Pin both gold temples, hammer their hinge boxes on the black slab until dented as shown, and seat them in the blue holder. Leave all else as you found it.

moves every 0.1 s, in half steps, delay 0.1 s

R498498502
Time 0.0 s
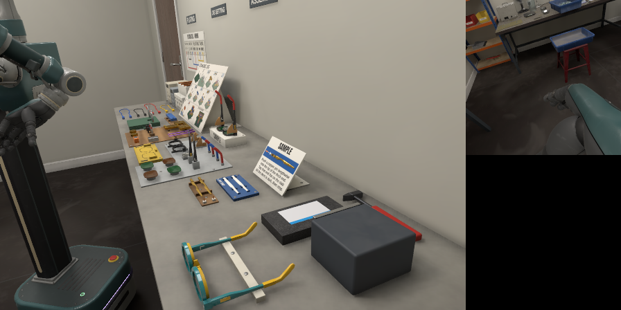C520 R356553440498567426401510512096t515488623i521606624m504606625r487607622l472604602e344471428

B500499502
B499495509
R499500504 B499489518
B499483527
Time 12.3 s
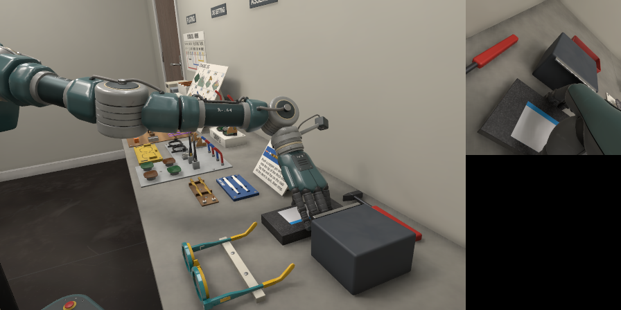C520 R534591396500600500537500407096t515488623i521606624m504606625r487607622l472604602e443528402

hold
R494500501
R494502501
R496502499
R496502499
hold
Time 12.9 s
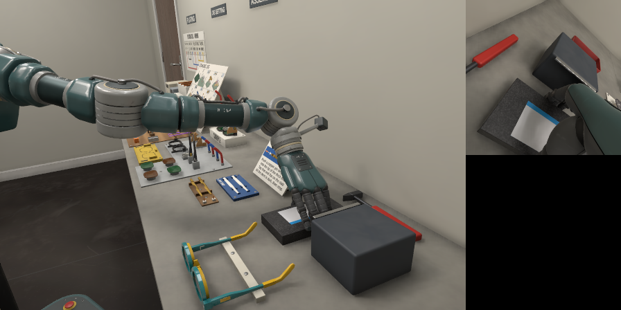C520 R534592396500600500537500407096t515488623i521606624m504606625r487607622l472604602e443528402

hold
Rt500505501m500494500r500495500l500496502
Rt500511501m500488500r500489500l500492504
Rt500511501m500487500r500488500l500493504
Rt500503500m500487501r500495500l500495502
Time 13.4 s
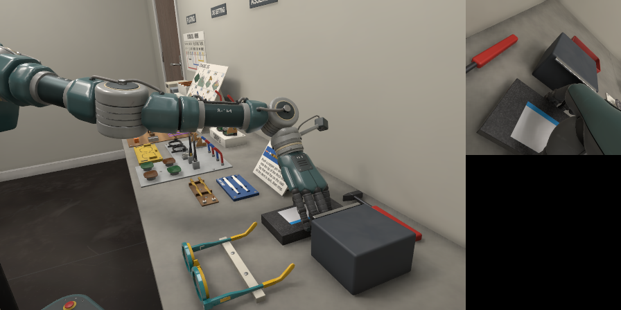C520 R534592396500600499537499407092t515496624i521606624m504600624r487598622l472598606e443528402

Rt500517502i500491502m500497501l500501500
Rt501537500i499481504m500493501
Rt502552495i499475504m500488501r500496501
Rt502549495i499478504m500486501r500491501
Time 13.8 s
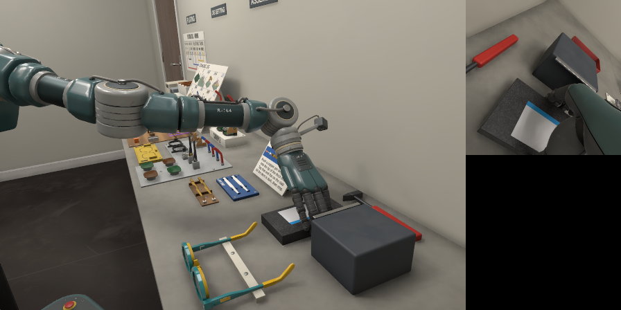C520 R534592397500600499537500407086t515500625i521601625m504600625r487600621l472598606e443528402

Rt503549493i500475504m500482500l501497501
Rt503549492i500473504
Rm500483500
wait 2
R496500499
R496496499
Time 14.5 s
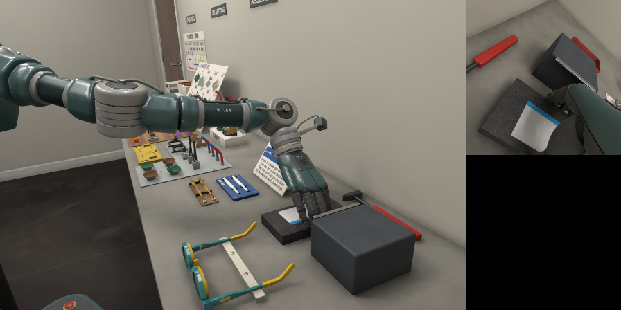C520 R534592396500600499537499407086t515499625i521602625m504599625r487599622l473596606e443528402

R496490499
R496482499
R496474499
R494464499
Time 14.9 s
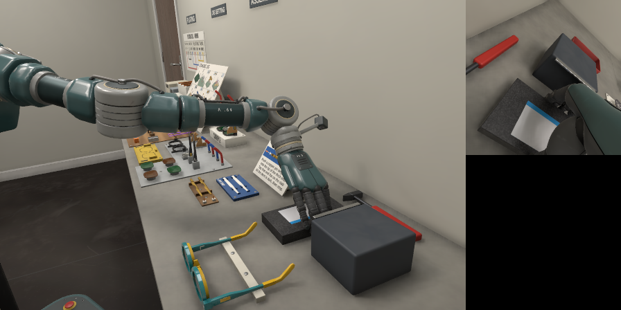C520 R534590397500600500537500407086t516500625i521601626m503598626r487598622l473596606e443527401

R492448499
R494432499
R494420497
R494416499t500549492r501491501
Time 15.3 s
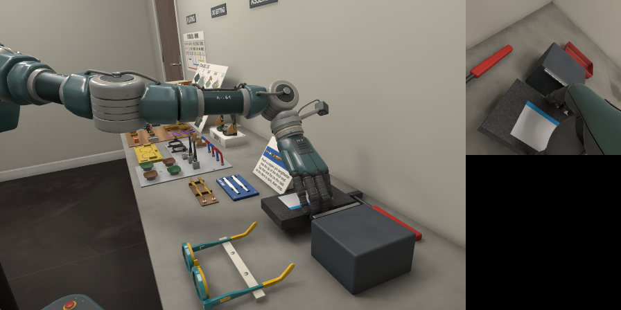C520 R534579396500600500537500407086t516500625i521601626m503598626r487598622l473596606e442523398

R494416499
R494418499
R496430499
R496446499m501484498
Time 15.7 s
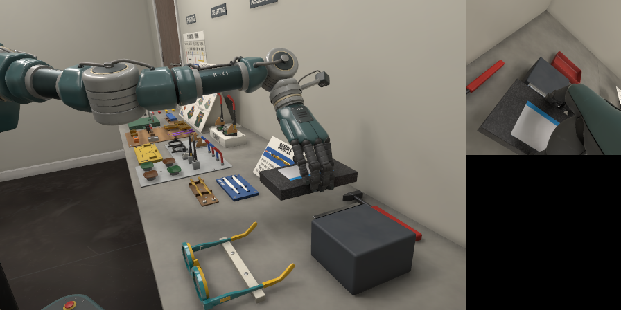C520 R534564396500600500537500407085t516500625i521601626m503598626r487598622l473596606e442519397

R494468501
hold
hold
hold
R494490499
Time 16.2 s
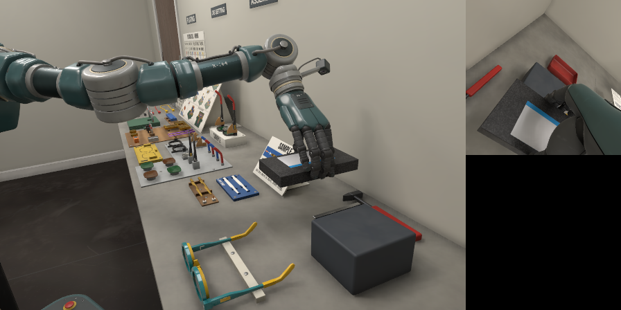C520 R534561397500600500537500407086t516500625i521601626m504598625r487598622l473596606e443518397

R494482499t499549492i499475503m501484499e503488507
R494472499e503476507
R494460499e503472509
R494452501e502470510
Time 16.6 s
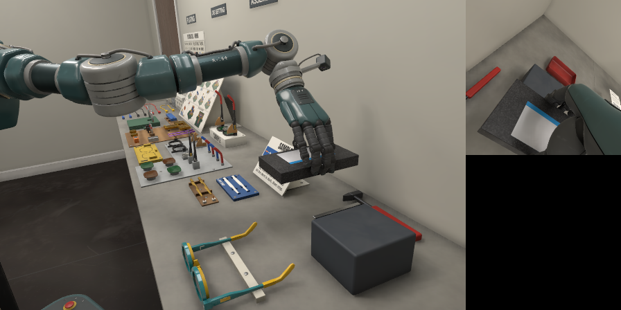C520 R534557396500600500537500407085t515499624i521600626m504598625r487599622l473596606e443514397

R494446501e506466513
R494446499e504462511
R494448499e504460511
R494450499e503460509
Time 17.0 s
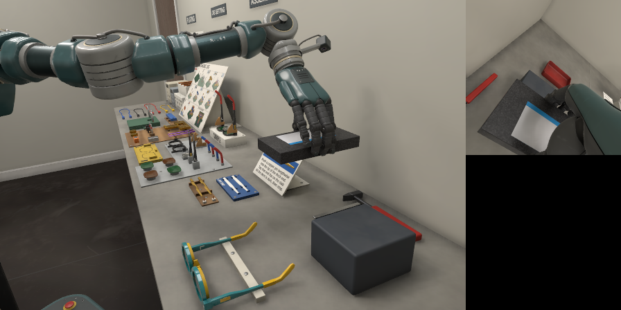C520 R534547397500600500537500407085t515499624i521600626m504598625r487599622l473596606e443505397

R494452499e503464509
R494458499e503470509
R494462501e502474510
R494460501e502472510
